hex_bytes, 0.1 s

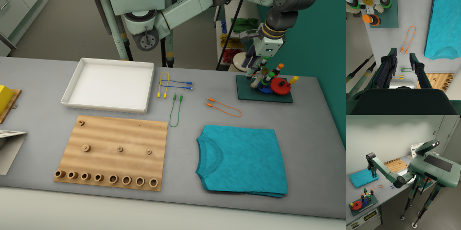R 286 453 418, 0 100 1, -10 1 -100, 31. Base. Camera 720, 0 90 44, 100 0 0

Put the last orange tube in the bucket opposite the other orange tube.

done
